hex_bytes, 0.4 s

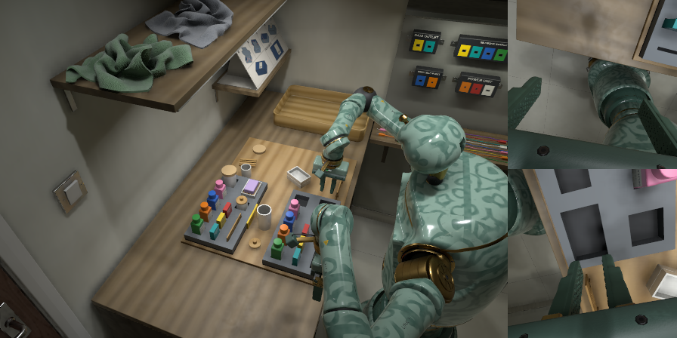R 228 924 919, -1 100 0, -93 -1 37, 23. L 148 827 513, 0 100 0, 37 0 93, 110. Base. Camera 1058, -2 67 74, 100 3 0

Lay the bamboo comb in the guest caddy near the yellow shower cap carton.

32470696E81D7EE7FFC98800800800800800800000800800800
